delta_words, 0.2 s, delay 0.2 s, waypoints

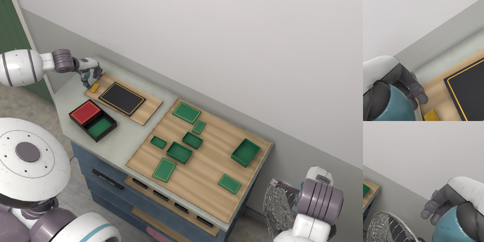R 372 950 419, 0 100 0, 61 0 79, 76, tips 22 10 153, 30 107 155, 6 106 155. L -390 1331 1175, 0 100 -1, -48 -1 -88, 49, tips 21 -23 153, 30 -92 154, 6 -93 155. Base. Camera 2267, 2 81 58, 100 -3 0

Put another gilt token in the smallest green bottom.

R up 1 tipaway 0 open 1t500500500i500500500m500499500 L right 1 away 9 ccw 6 close 1t500501500i500500500m500500500 B500500500
